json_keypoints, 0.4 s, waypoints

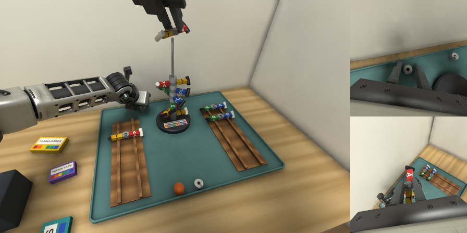R 544 -103 341, 51 -39 -77, -61 -80 0, 23. L 660 7 35, 59 -24 -77, -38 -93 0, 34. Base. Head -12 42. Camera 122 -17 429, 73 -16 -66, -21 -98 0
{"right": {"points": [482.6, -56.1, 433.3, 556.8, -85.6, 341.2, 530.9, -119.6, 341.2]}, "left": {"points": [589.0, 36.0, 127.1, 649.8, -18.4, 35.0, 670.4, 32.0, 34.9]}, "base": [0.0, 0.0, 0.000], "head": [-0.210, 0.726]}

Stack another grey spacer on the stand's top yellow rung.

{"right": {"points": [499.9, -57.4, 424.7, 567.4, -96.2, 332.8, 555.4, -112.2, 332.9]}, "left": {"points": [589.3, 35.7, 119.2, 650.1, -18.7, 27.2, 670.7, 31.7, 27.0]}, "base": [-0.1, 0.0, 0.000]}
